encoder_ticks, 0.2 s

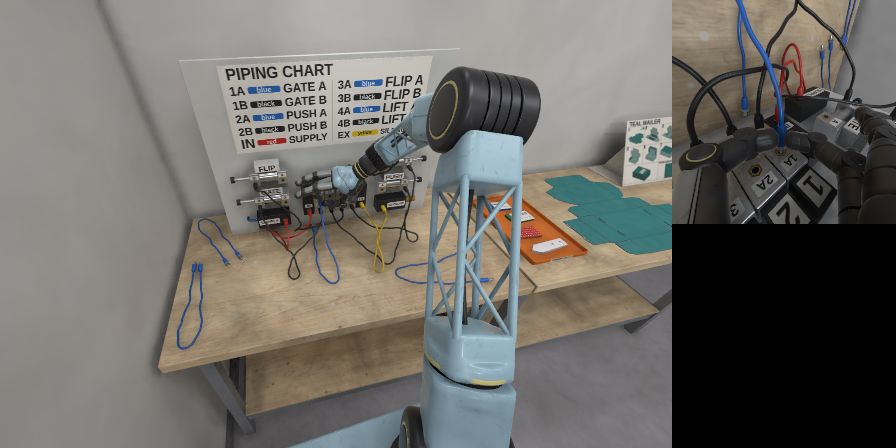R joints 25 37 15 93 47 54 -124, 830 3 161, 28 66 -70, 4 72 69, 5, tips 0 -18 161, 30 94 176, 0 10 161, -30 94 176. Torso joints 468. Base. Head -16 40. Camera 22 179 750, 74 -21 -64, -28 -96 0
2336,2467,2223,3101,2578,2658,639,5,0,-18,161,30,94,176,0,10,161,-30,94,176,468,0,0,2048,1865,2503

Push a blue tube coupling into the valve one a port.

2334,2472,2223,3091,2576,2660,642,0,0,0,149,30,95,176,0,-12,146,-30,94,176,469,0,0,2048,1864,2503
